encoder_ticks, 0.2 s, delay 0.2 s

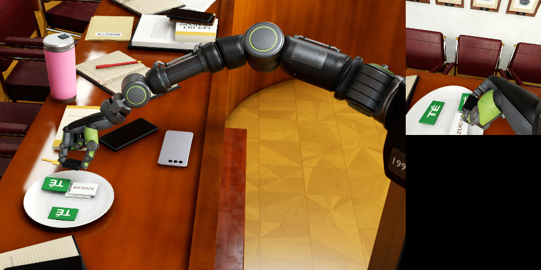R joints 128 70 17 56 -45 -21 34, 555 -579 79, 48 29 -83, 50 -87 -2, 26, tips 16 22 113, 17 80 113, 7 50 62, -12 48 56, -26 45 51. Torso joints 676. Camera 1090 443 912, -56 -61 -56, -76 65 4
3501,2841,2240,2683,1537,1811,2435,26,16,22,113,17,80,113,7,50,62,-12,48,56,-26,45,51,676

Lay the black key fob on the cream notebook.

3606,2826,2018,2668,1505,1876,2668,11,17,32,111,17,75,113,6,50,62,-12,48,57,-26,45,52,676
